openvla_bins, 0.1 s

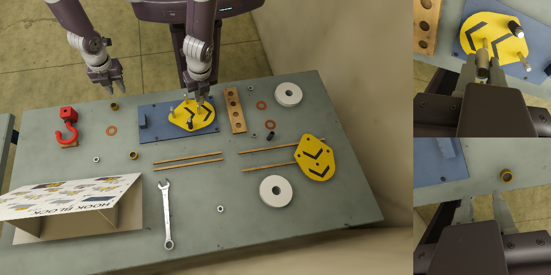R -319 -172 805, 1 39 92, -99 15 -5, 32. L -20 -144 785, 1 40 92, -93 33 -14, 21. Base. Camera 816, 0 -40 -92

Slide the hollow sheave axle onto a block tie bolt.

128 128 128 128 128 128 87 125 129 130 128 128 128 0 128 128 128
